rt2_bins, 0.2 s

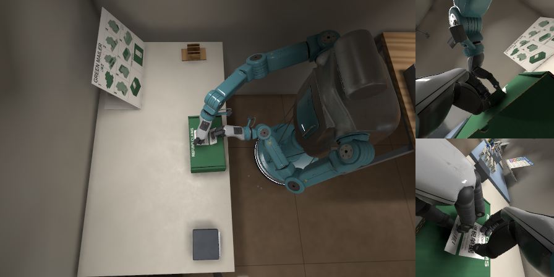R 655 62 98, 20 -7 -98, 41 91 2, 30, tips 15 24 124, 21 68 124, 4 70 125. L 584 64 105, 74 1 -67, -67 -1 -74, 1, tips 15 -38 124, 21 -53 124, 4 -54 124. Base. Camera 676 445 1218, -5 -31 -95, -100 7 3

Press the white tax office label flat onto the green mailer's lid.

0 128 128 128 128 128 128 165 128 128 128 128 128 128 128 128 128 128 128 130 128 128 128 241 128 131 128 128 126 128 128 126 128 128 128 128
